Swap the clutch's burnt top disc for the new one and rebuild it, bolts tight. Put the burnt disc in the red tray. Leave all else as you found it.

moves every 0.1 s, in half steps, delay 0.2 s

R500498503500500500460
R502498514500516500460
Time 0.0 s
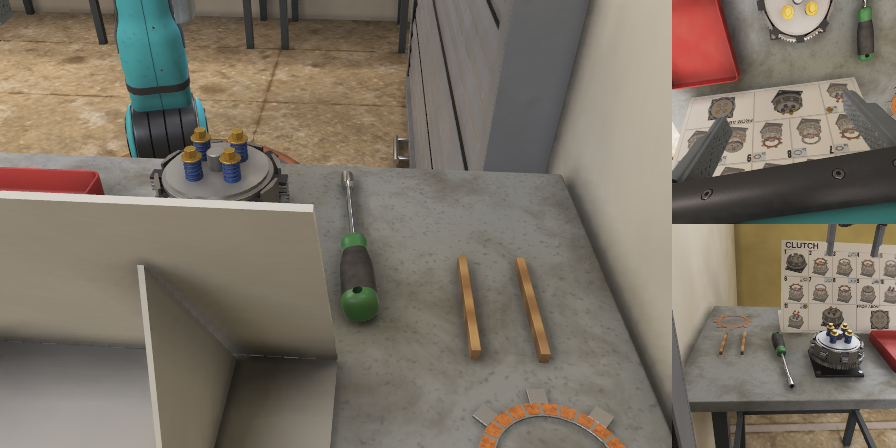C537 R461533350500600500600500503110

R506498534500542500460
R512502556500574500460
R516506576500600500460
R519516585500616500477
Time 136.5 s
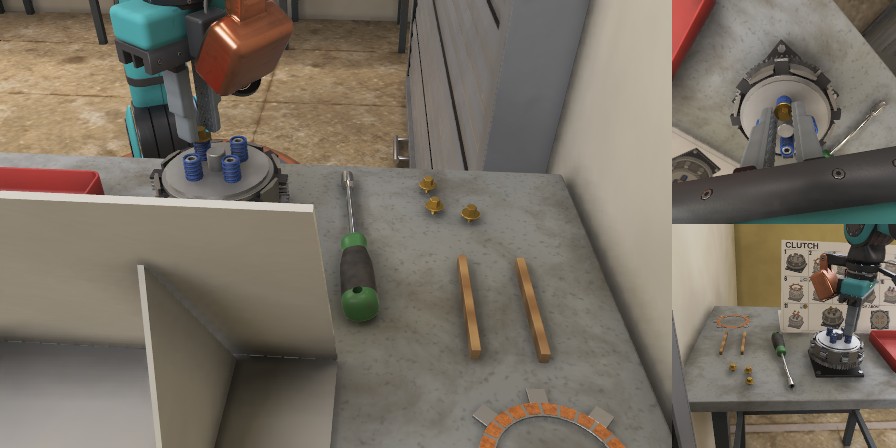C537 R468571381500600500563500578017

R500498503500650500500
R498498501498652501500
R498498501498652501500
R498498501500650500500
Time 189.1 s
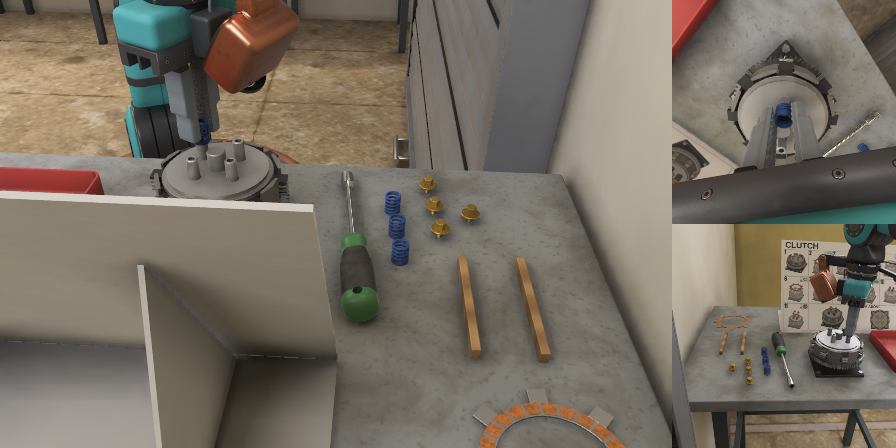C537 R468570381500600500554500584016

R588474527
R615486534
R632492538
R640496542
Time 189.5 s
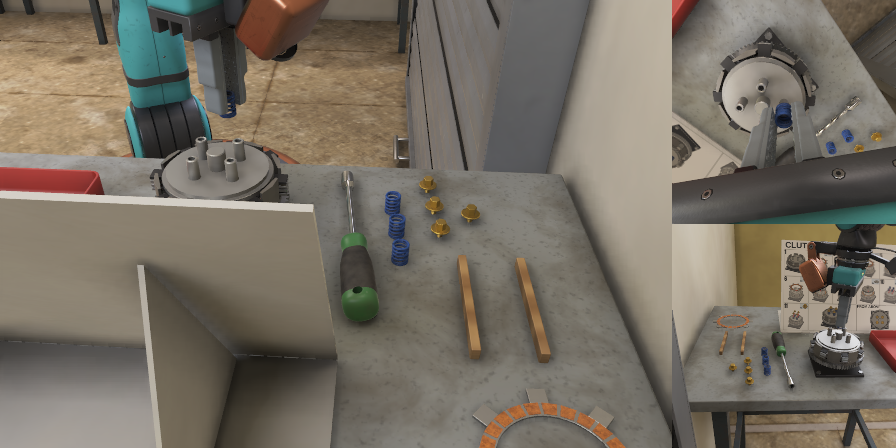C537 R477565384499600500554500584016

R642500543
R635520541
R622550536
R599582530
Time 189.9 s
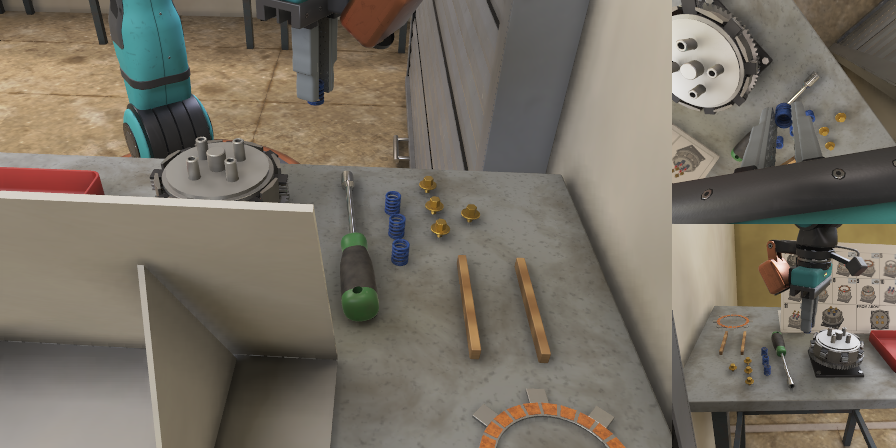C537 R496564389499600500554501584016

R571612523
R543622516
R521618508
R508596506
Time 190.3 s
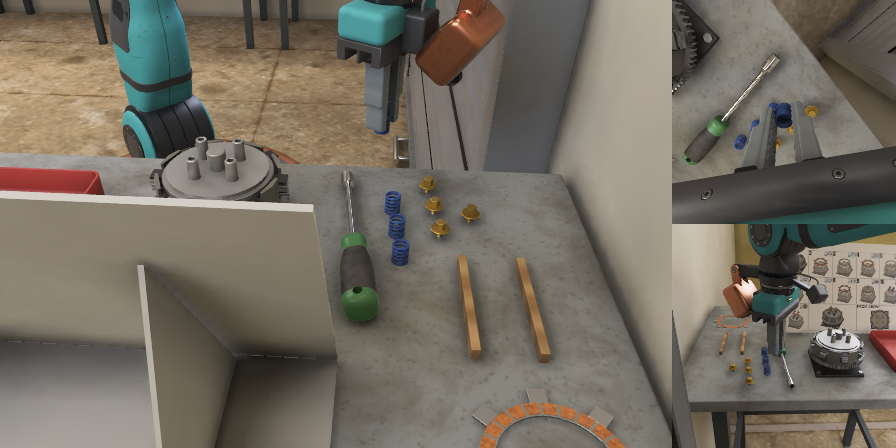C537 R514578394499600500554500584016

R503568503
R498542501
R498522501
hold
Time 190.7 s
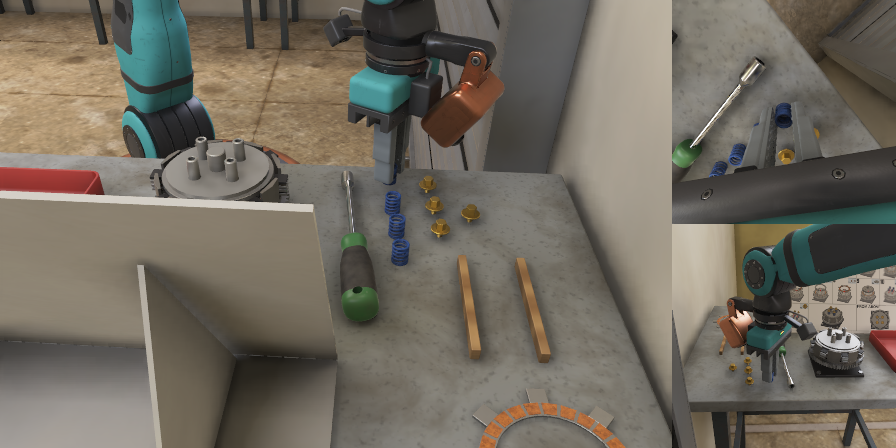C537 R516593395500600500554500584016

R498500501
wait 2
R498498501499500498510
R498498501499500498508
hold
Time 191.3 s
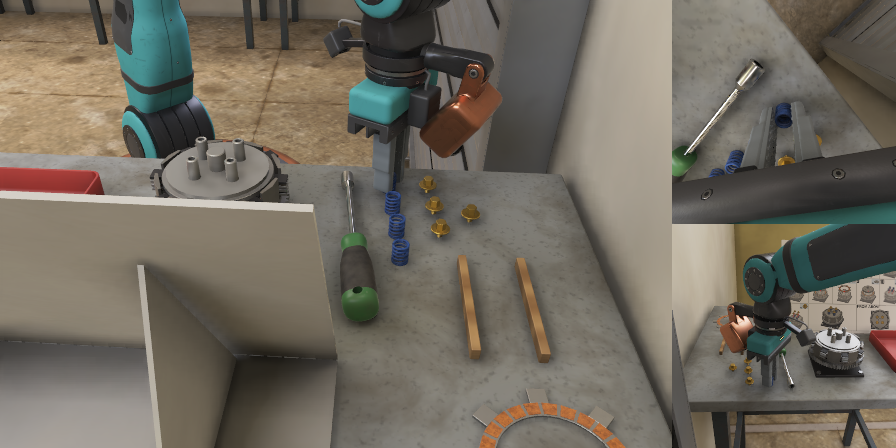C537 R516595395500600500554500584016

R498496501500500500500
R498484501500498500500
R498460501500492500500
R494428500500486500500
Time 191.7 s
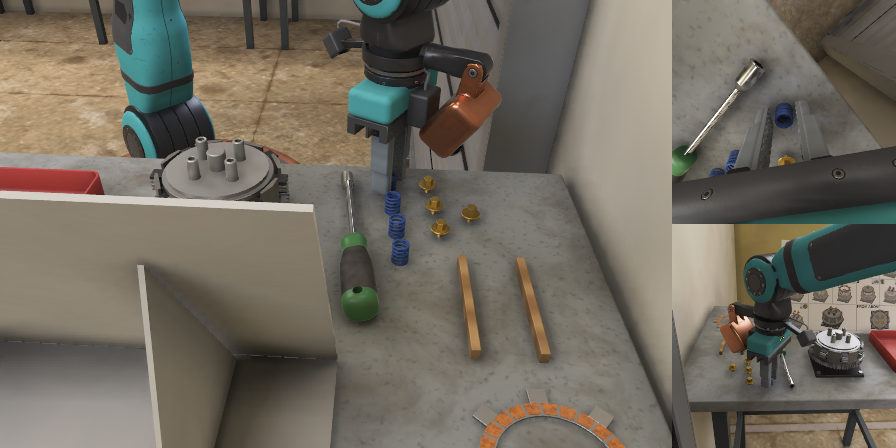C537 R516595395500600500554500584024

R487394498500478500500
R468378491500474500500
R442376479500470500500
R413398467500468500500
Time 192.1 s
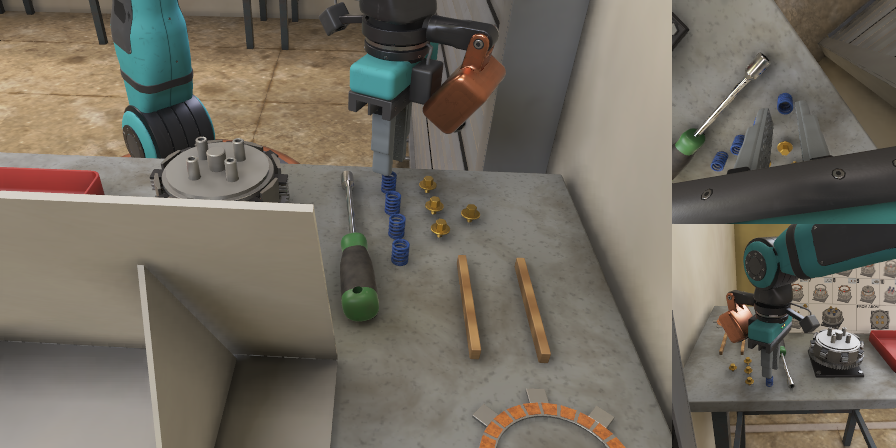C537 R516586395500600500548500588024

R388434455500468500500
R372464448500468500500
R362484446501468502500
R359498446500468503500
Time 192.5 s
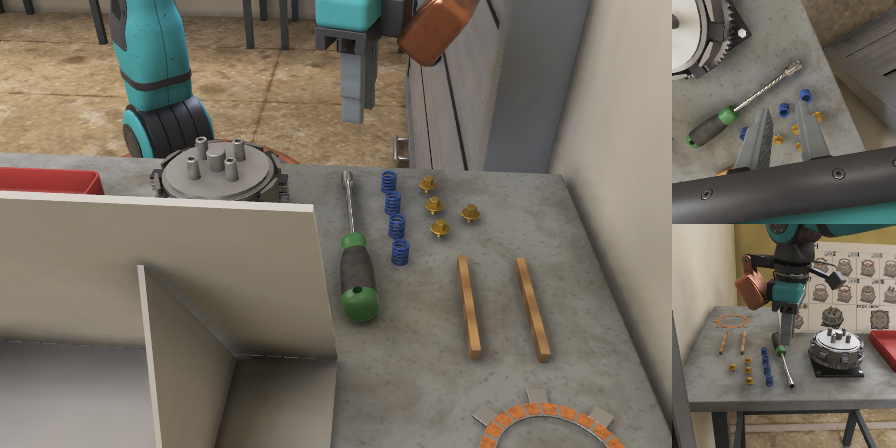C537 R504569390501600500533500594024

R362506446498468501500
R382518454498472501500
R413532467498480501500
R449542481498486501500
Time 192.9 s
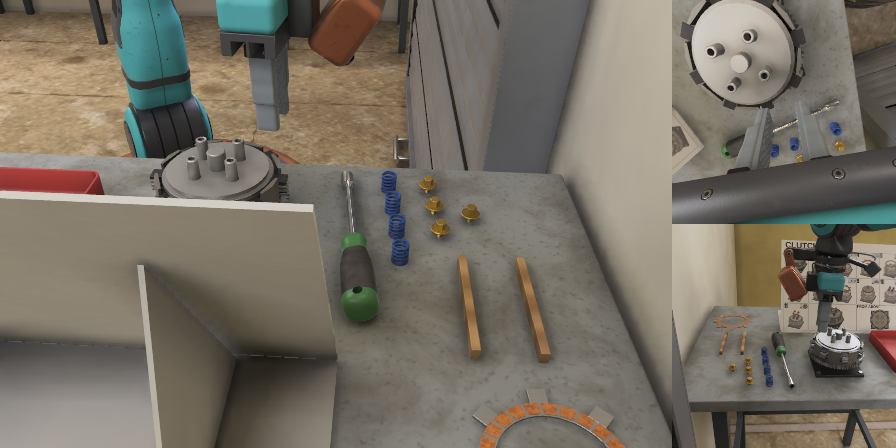C537 R483568381501600500516500599024

R474546491
R489538496
hold
hold
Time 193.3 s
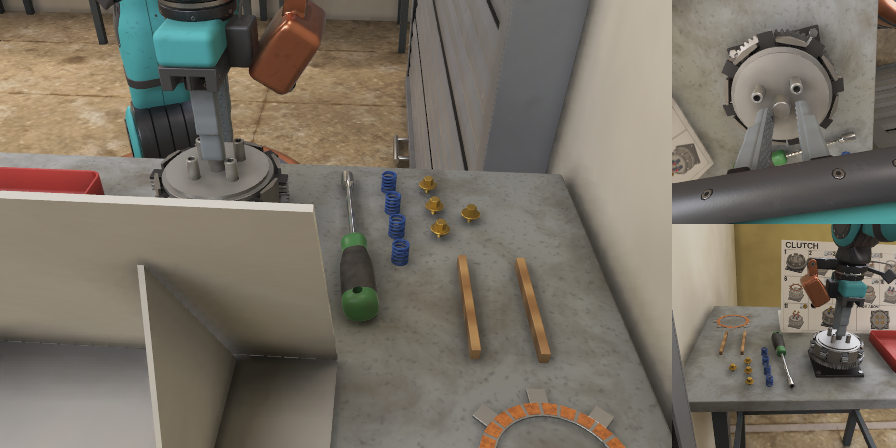C537 R473574377501600500506500600024

R500502503
hold
hold
R498498501
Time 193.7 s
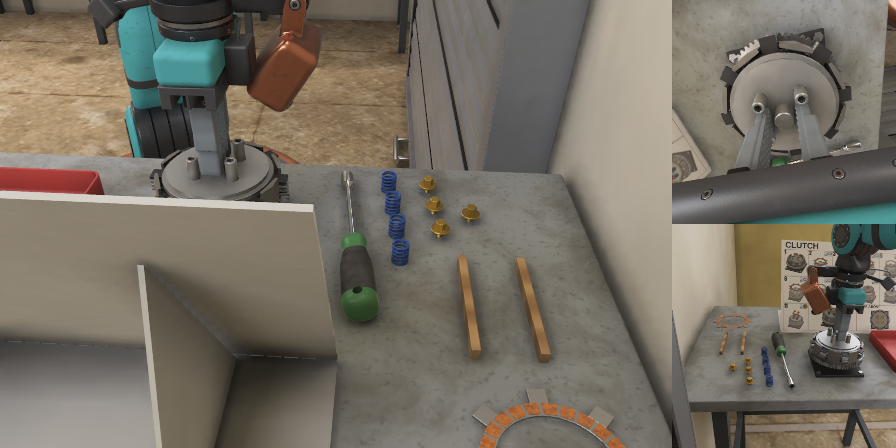C537 R472577377500600500506500600024

R498498501500500500476
hold
hold
hold
R498486501
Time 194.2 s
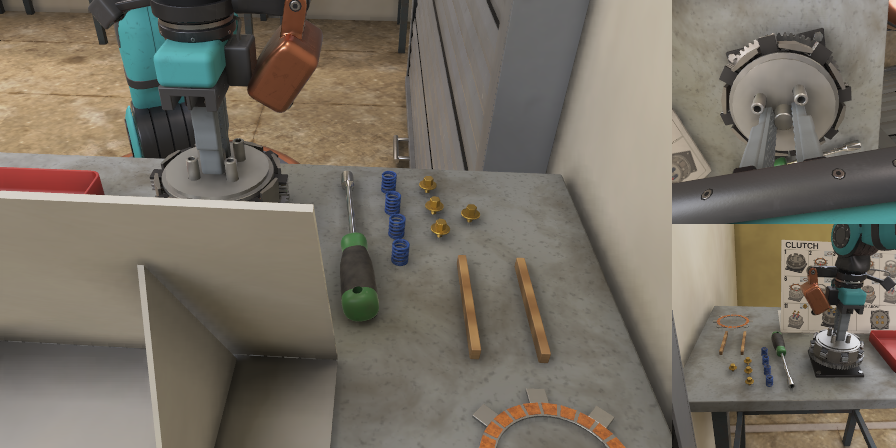C537 R472577377500600500506500600017

R498466501
R498446501
R500438503
R500446503
hold
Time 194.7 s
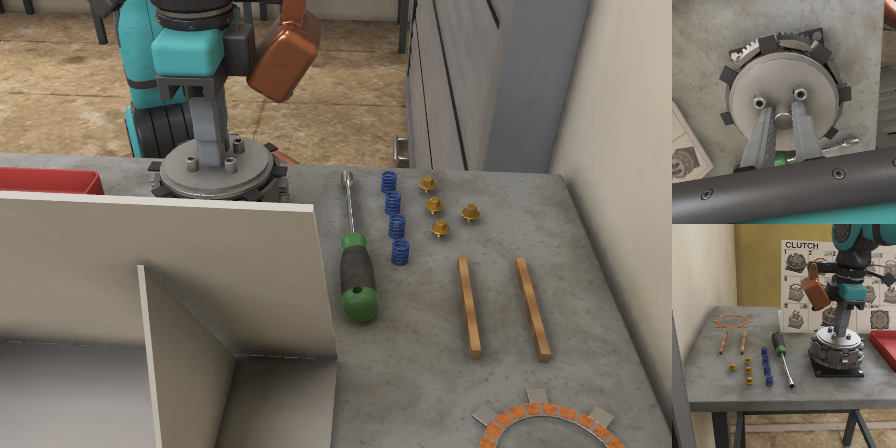C537 R472574376500600500506500600017

R498482501
hold
hold
hold
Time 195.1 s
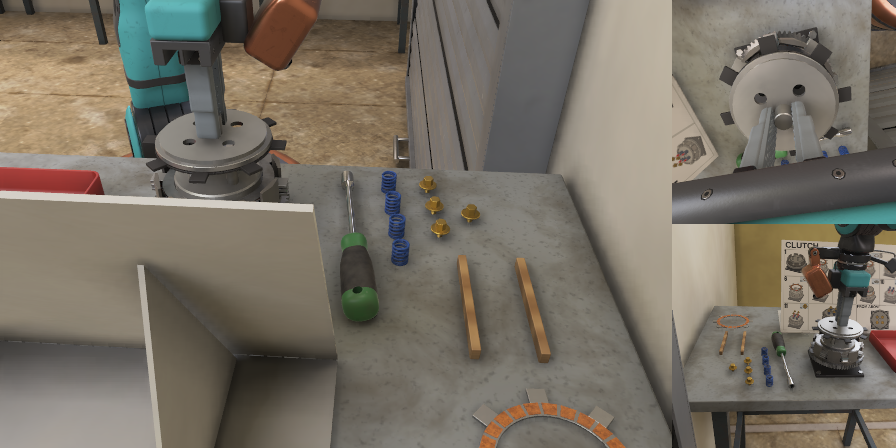C537 R472567377500600500506500600017

R500514503
R500532503
R498542501
R498544501
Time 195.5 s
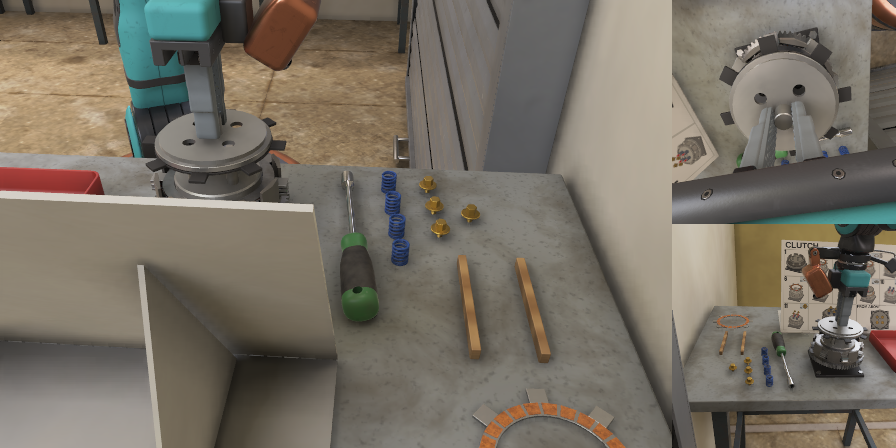C537 R472568377500600500506500600017

R497538503
R497530503
R498520504
hold
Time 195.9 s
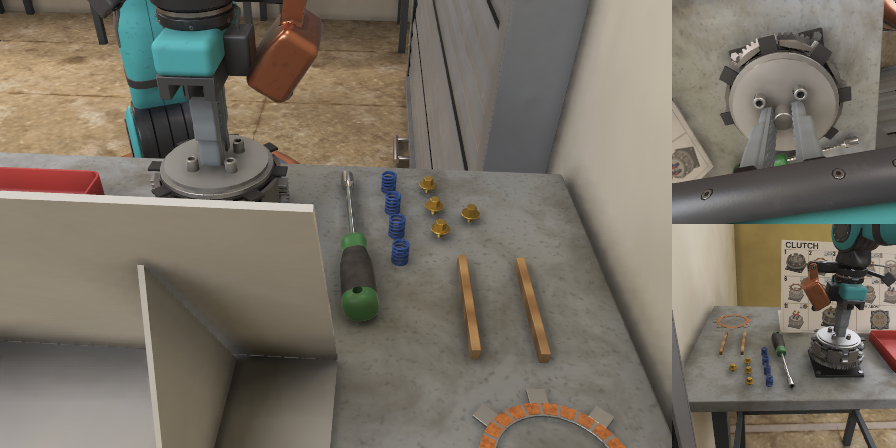C537 R472575376500600500506500600017

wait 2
R500498500
R500498500500500500510
R500498500500500500507
hold
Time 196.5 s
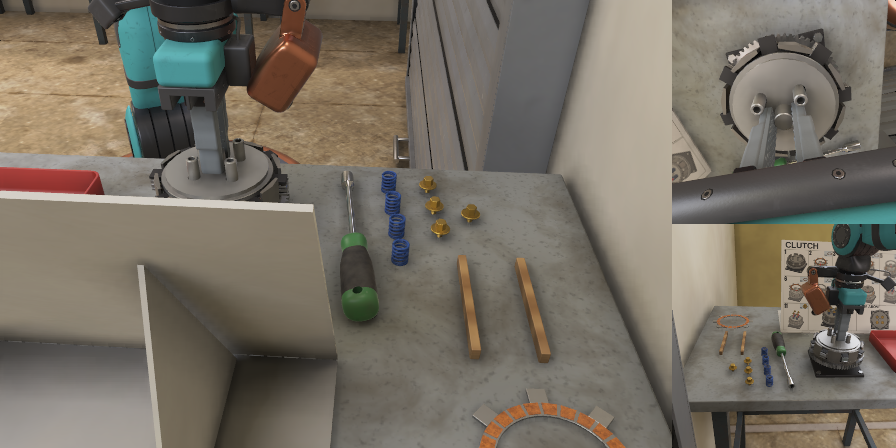C537 R472577377500600500506500600017

hold
R500496503500500500476
hold
hold
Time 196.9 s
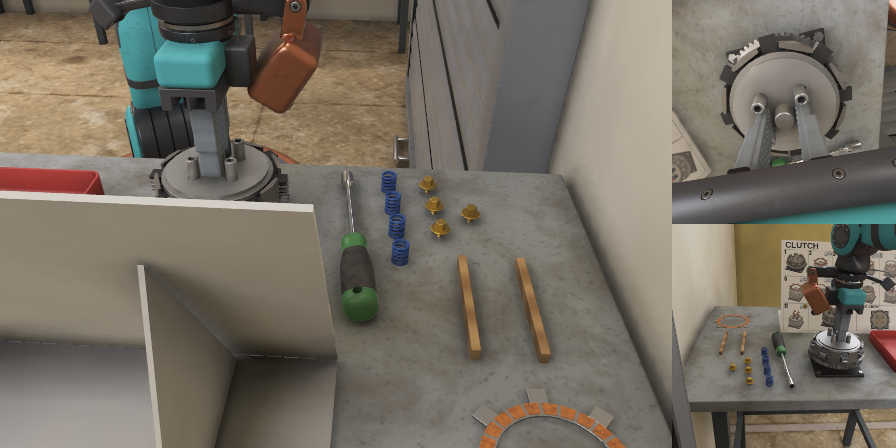C537 R472577376500600500506500600018

hold
R498494501
R498484501
R497470503
R497456503
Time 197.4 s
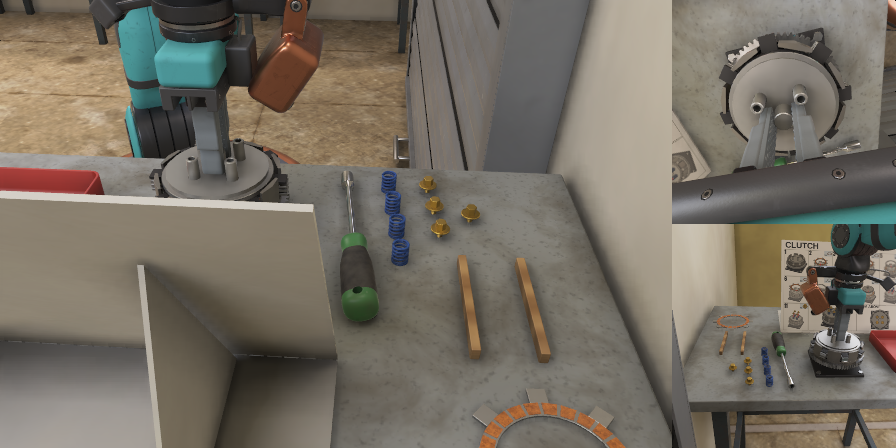C537 R472577377500600500506500600017

R497448503
R498450501
R498460501
R500474503
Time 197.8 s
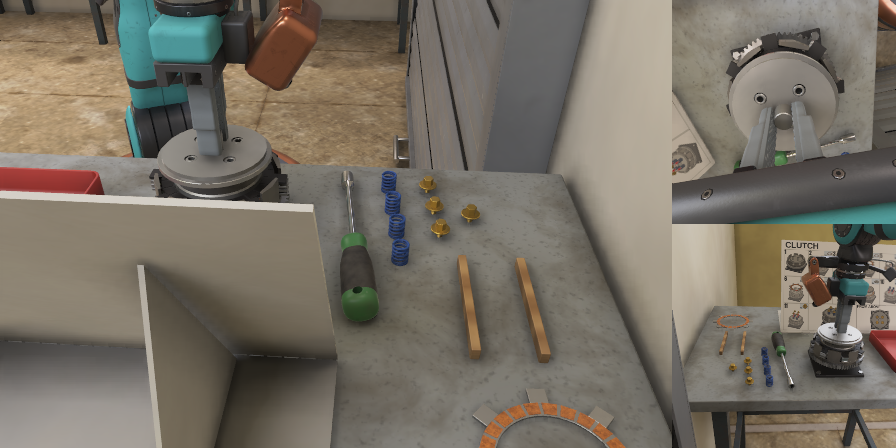C537 R472571377500600500506500600017

hold
hold
hold
hold
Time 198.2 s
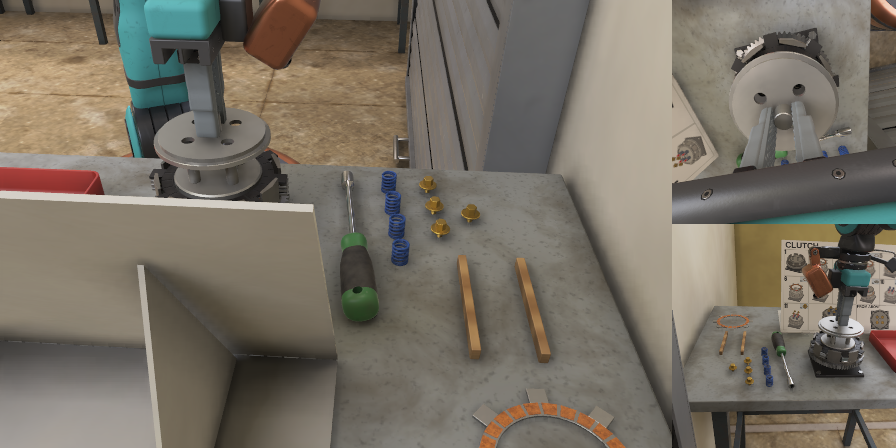C537 R472567377500600500506500600017

R517492493500512500500
R541488483500528500500
R573488468500546500500
R598490457500560500500
R617494451500570500500
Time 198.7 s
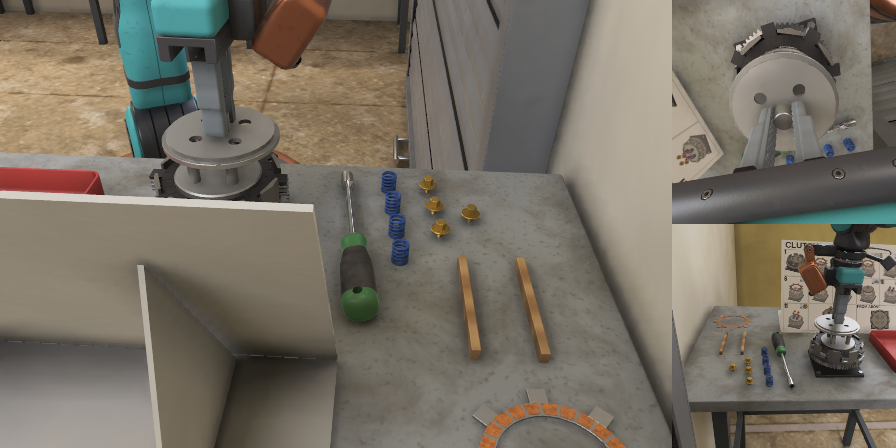C537 R475566375500600500514500599017

R625496446500576500500
R628496446499578498500
R630496445499578498500
R630496445499580498500
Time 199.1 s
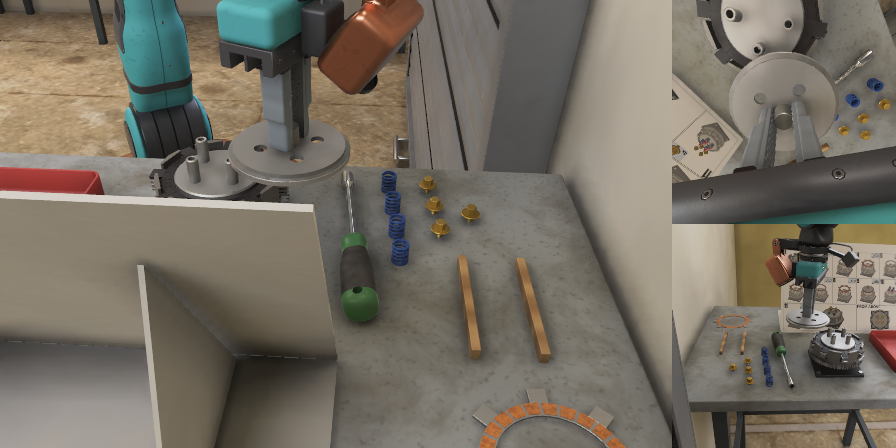C537 R493566367499600501550500587017

R631498443499580498500
R631500443499580498500
R630506445499580498500
R621526450499580498500
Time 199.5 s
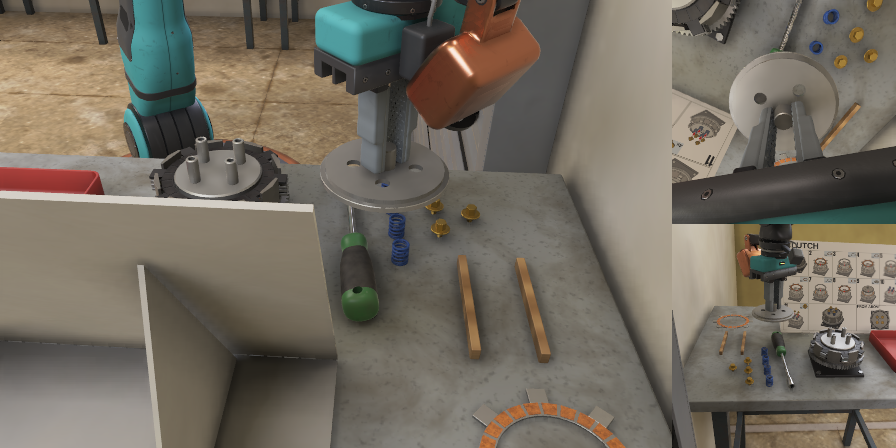C537 R511565359500600500578500562017

R608552456499578498500
R577582467499572498500
R549604480500564500500
R523600490500544500500
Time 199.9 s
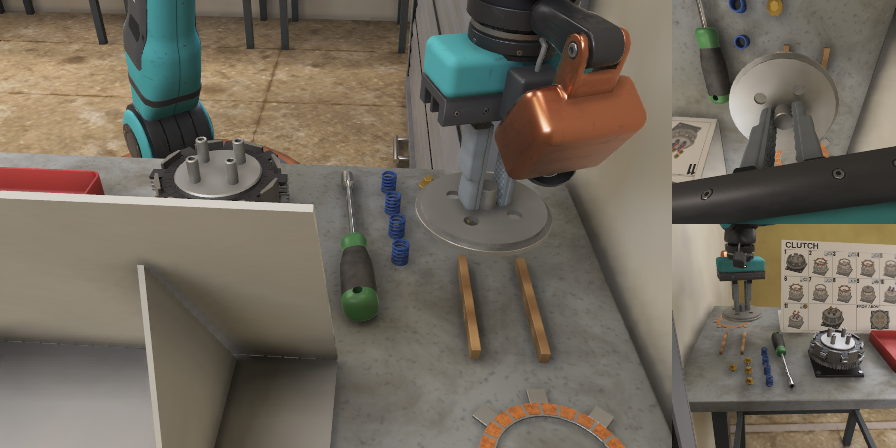C537 R533571350500600500598500518017

R509586498
R503562500499510498500
R498542501
R498522501
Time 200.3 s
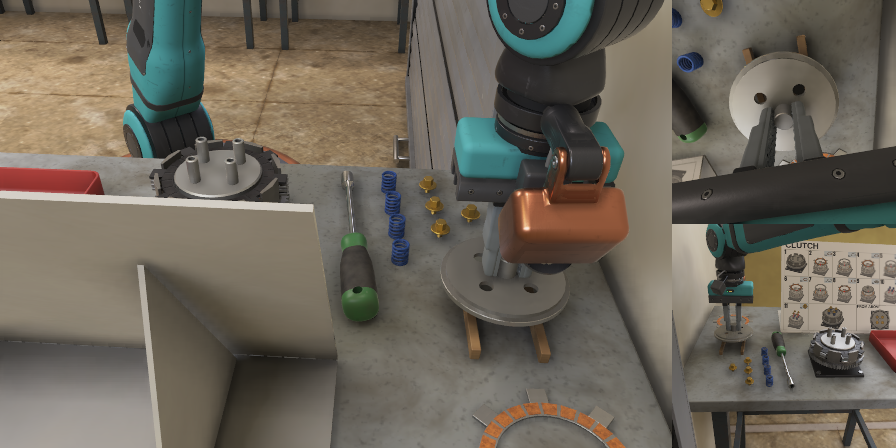C537 R538586347500600500600500495017

hold
hold
hold
hold
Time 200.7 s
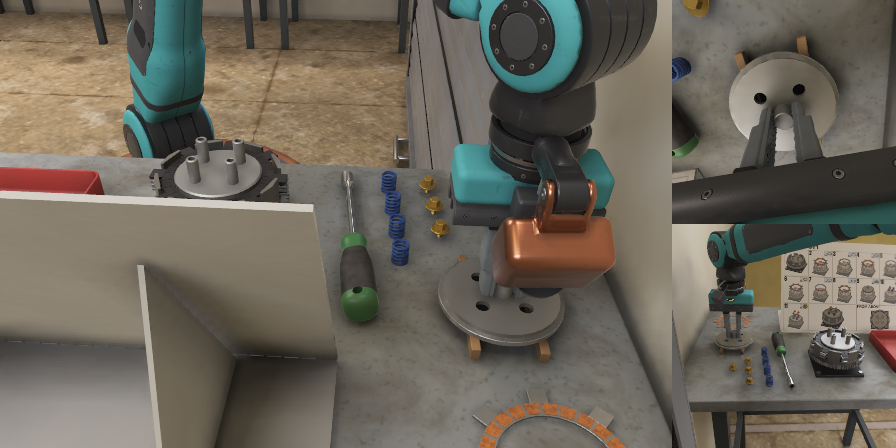C537 R538591347500600500600500494017

R497498503500500500510
R497498503500500500507
hold
R498496501
R498484501
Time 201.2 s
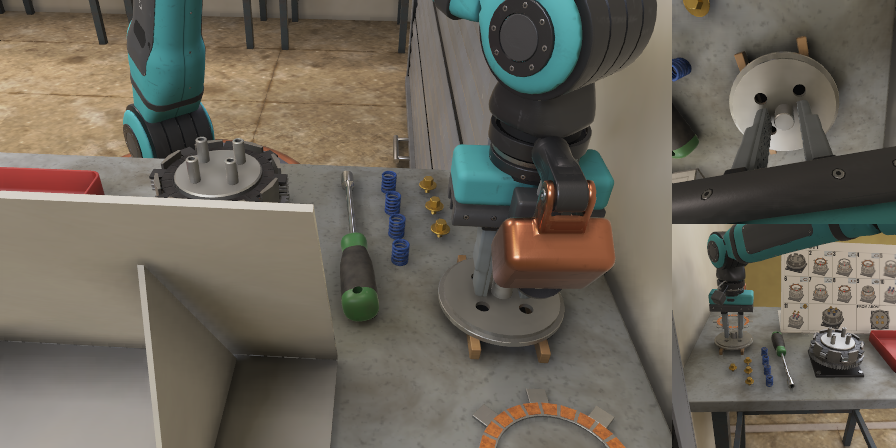C537 R538591347500600500600500494024

R498460501500498500500
R488432505500490500500
R468408509500476500500
R436406519500462500500
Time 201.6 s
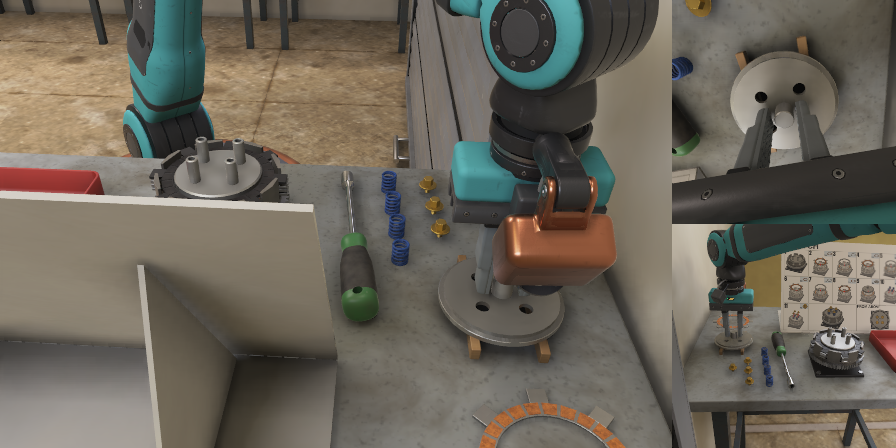C537 R538589347500600500600500494024

R403426529500452500500
R379452538500448500500
R366476541500448500500
R358490542500448500500
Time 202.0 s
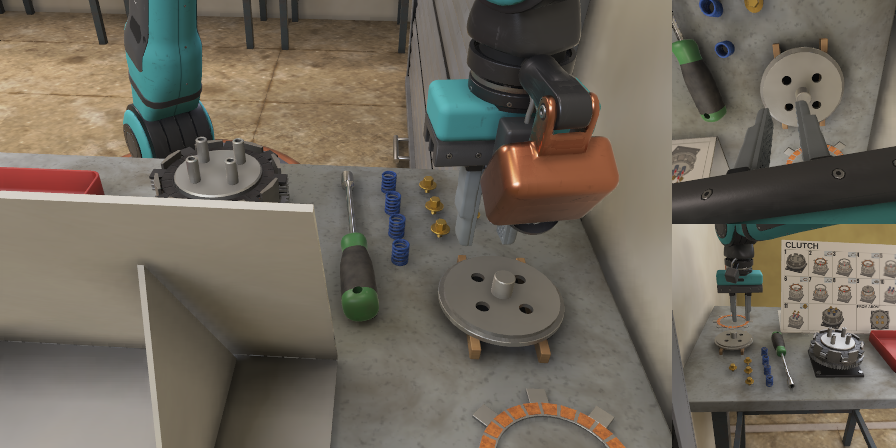C537 R530576350500600500599500511024

R357496543500448500500
R355498545500448500500
R357502543500448500500
R374510539500452500500
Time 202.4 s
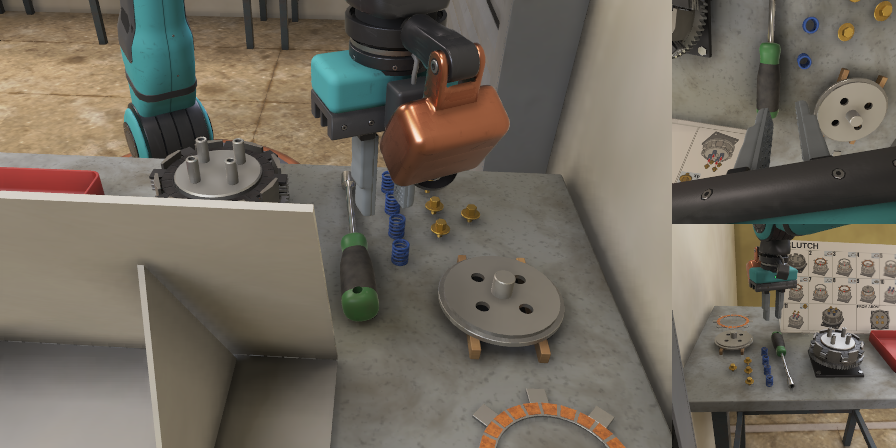C537 R509574356500600500592500538024

R402522531498462501500
R433532521500474503500
R462538512
R484532506
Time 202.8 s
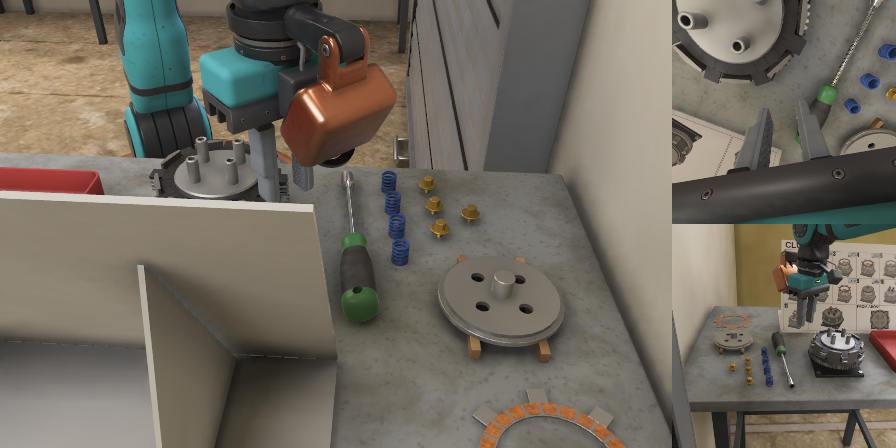C537 R489575362501600500579499561024

hold
R497508503500498500500
R497500503
hold
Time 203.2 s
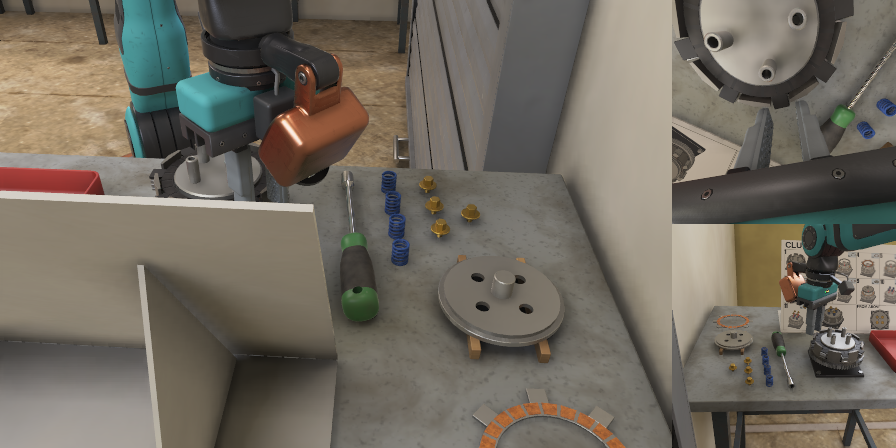C537 R484581363500600500575500566024

hold
hold
R498498501500500500476
hold
hold
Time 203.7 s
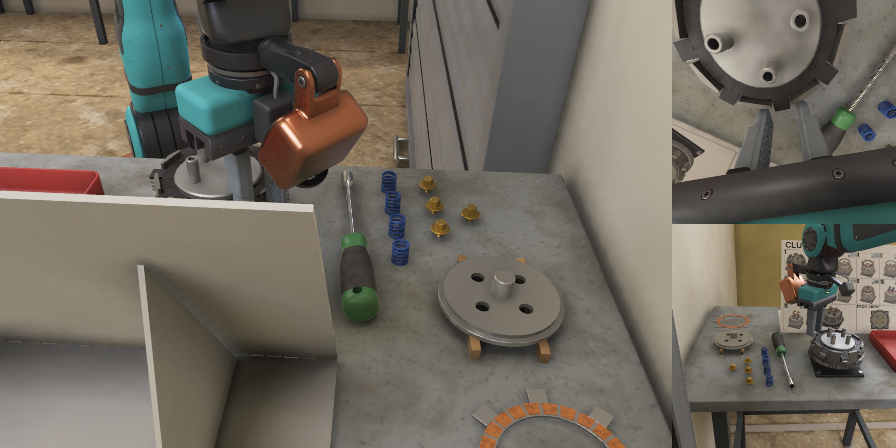C537 R484581363500600500575500566024

hold
R498496501
R498492501
R498486501
R498480501
R498478501
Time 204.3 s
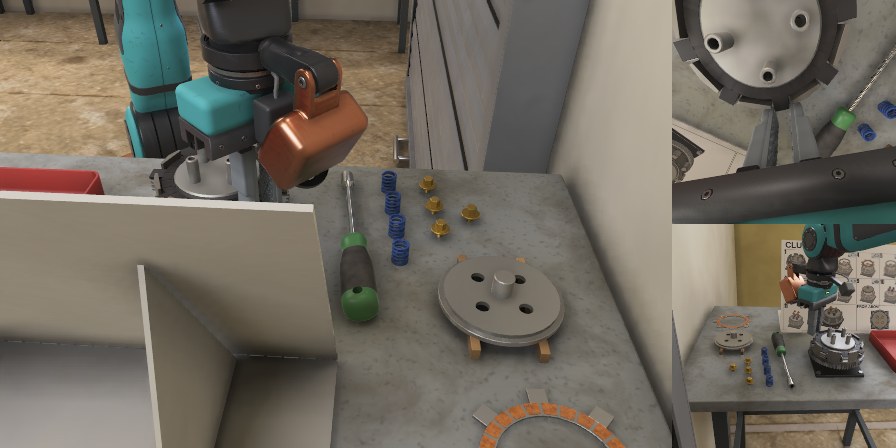C537 R484581363500600500575500566014

R498478501
R498480501
hold
hold
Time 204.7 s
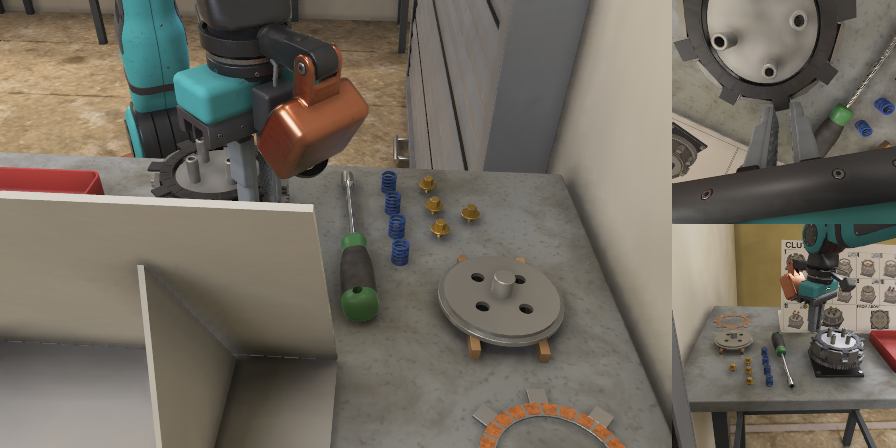C537 R484578363500600500575500566014

hold
hold
R500488503
R500478503
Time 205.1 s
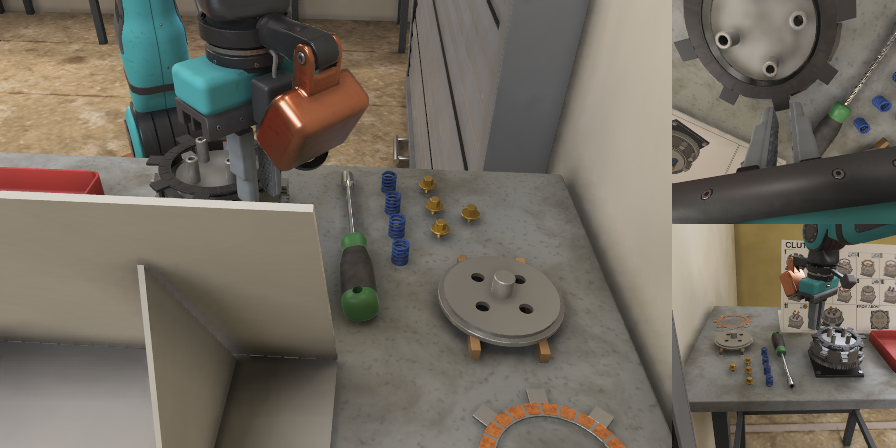C537 R484577363500600500575500566014

R497470503
R497466503
R497470503
R496474501
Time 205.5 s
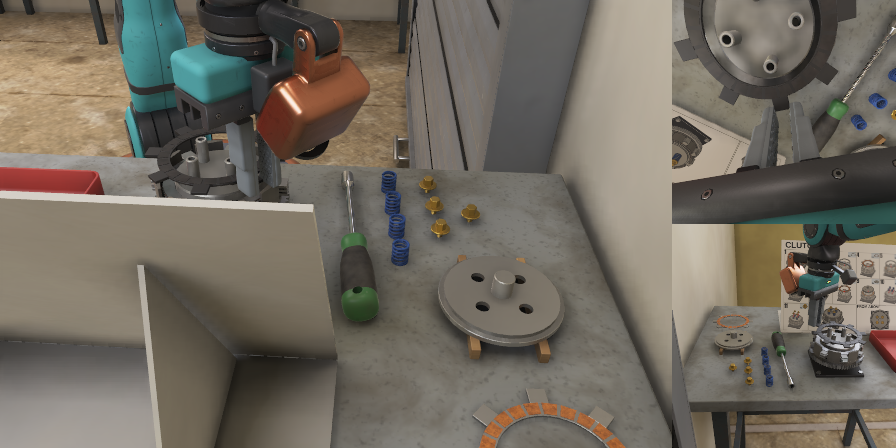C537 R484574363500600500575500566014

R482476500500498500500
R460478500500496500500
R432482498500492500500
R407486497500490500500
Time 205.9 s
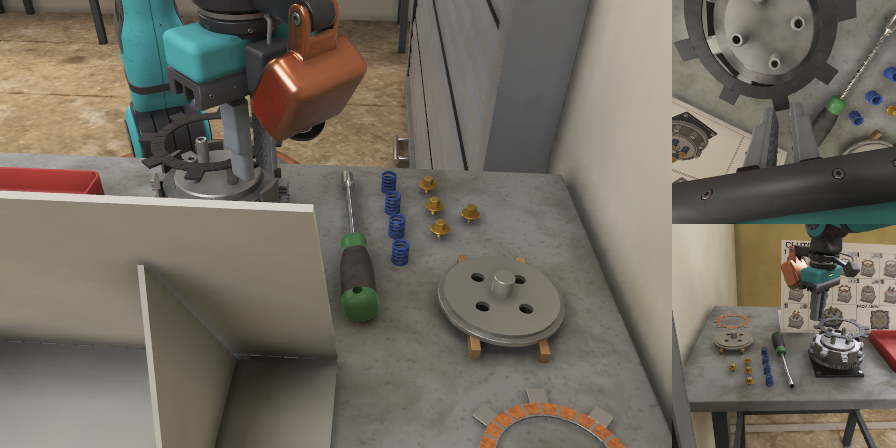C537 R483570363500600500574500567014

R390490496500488500500
R383494497500488500500
R380496497498488501500
R380498497498488501500
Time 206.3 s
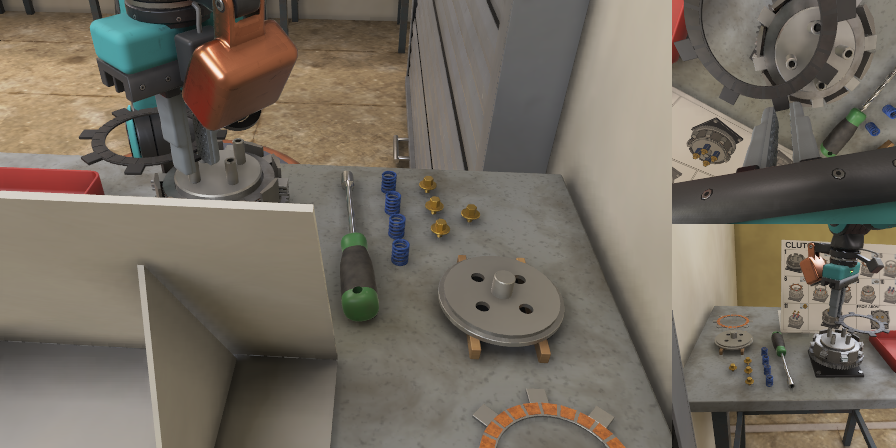C537 R469568362501600500571499571014

R380498497498486501500
R380498497500486503500
R380504497501486502500
R383512497501488502500
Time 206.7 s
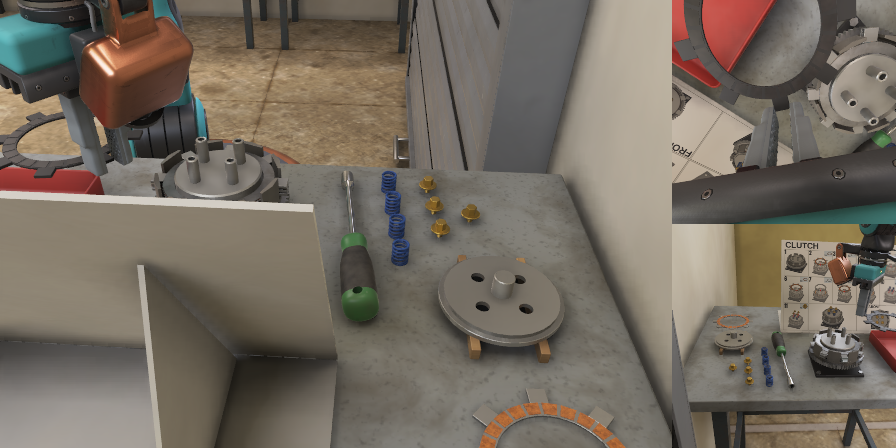C537 R450568361501600500566500576014

R392534499501488502500
R409554500498488501500
R435568501498488501500
R460572503498490501500
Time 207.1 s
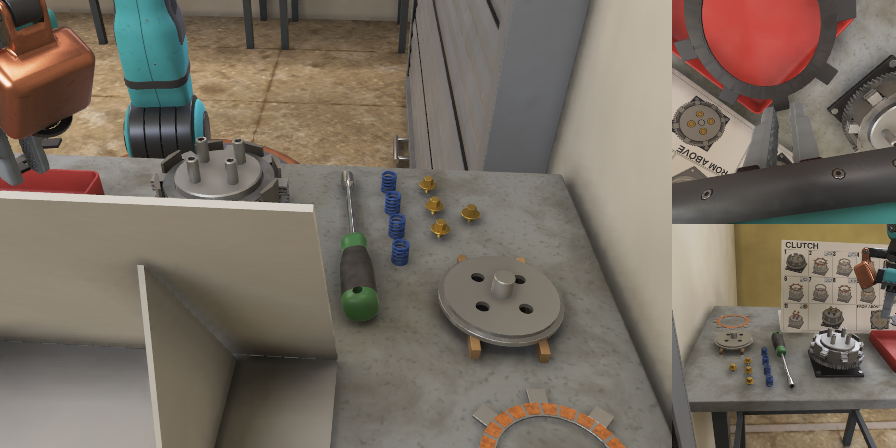C537 R432571361501600500560499580014

R480562504
R493548504501496502500
R497528503
R500514503500498500500
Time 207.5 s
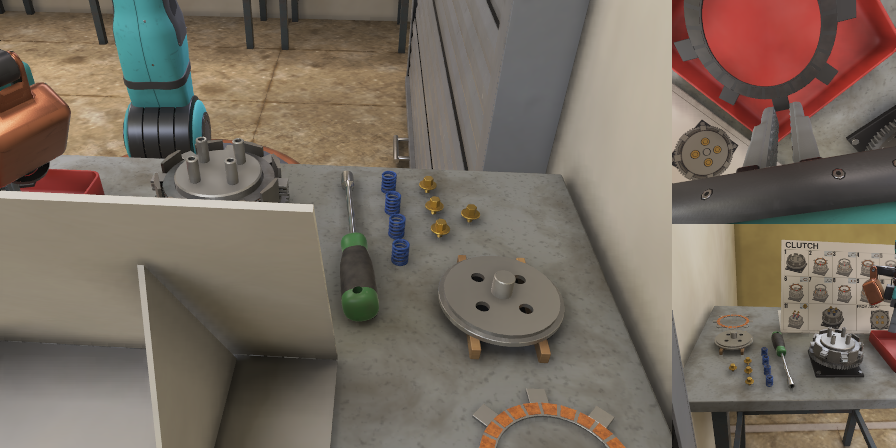C537 R426582361500600500556500583014

hold
hold
hold
hold
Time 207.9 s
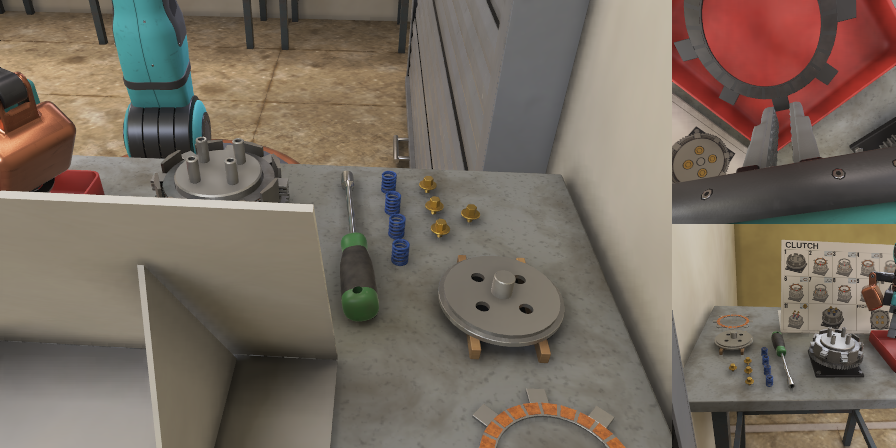C537 R425585361500600500555500583014

hold
hold
R501498502
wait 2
R500516503
R500534503
R500546503
R500548503
R500540503
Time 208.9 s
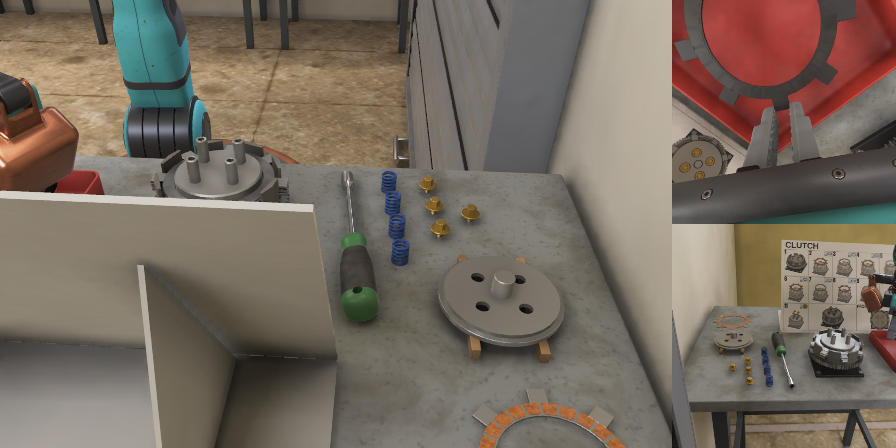C537 R426586361500600500555500583014

R500532503
hold
hold
hold
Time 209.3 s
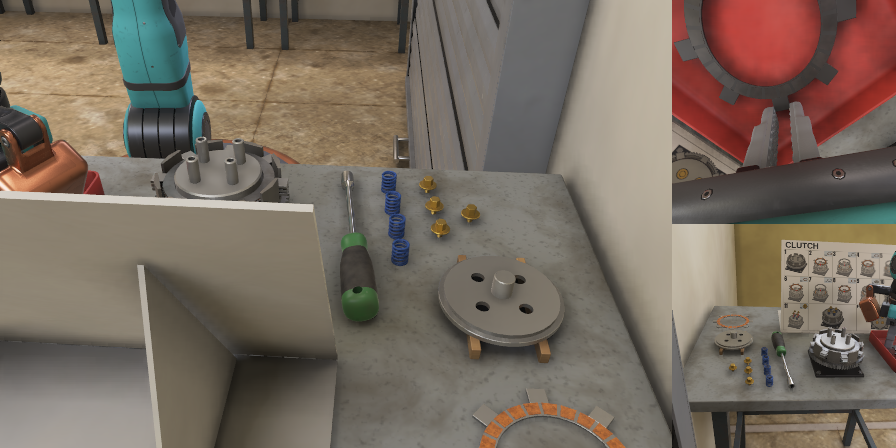C537 R426594361500600500555500583014

hold
R500500500500500500511
hold
hold
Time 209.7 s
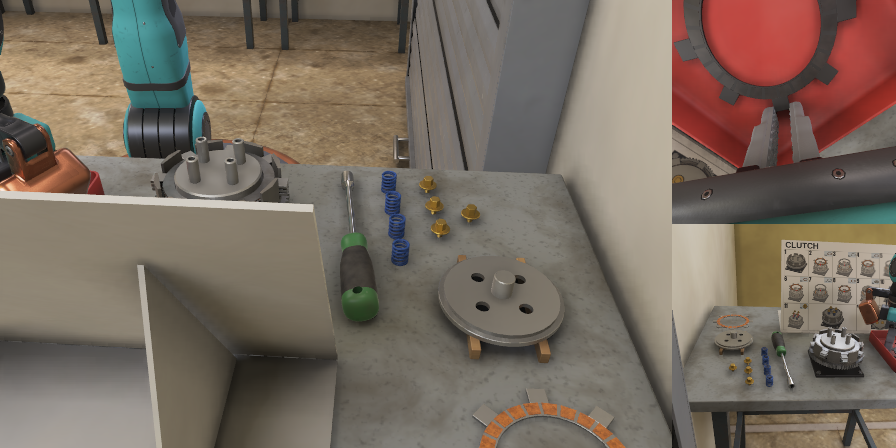C537 R426595361500600500555500583014

hold
R500492503
R500474503
R500448503500496500500
R501414502500476500500
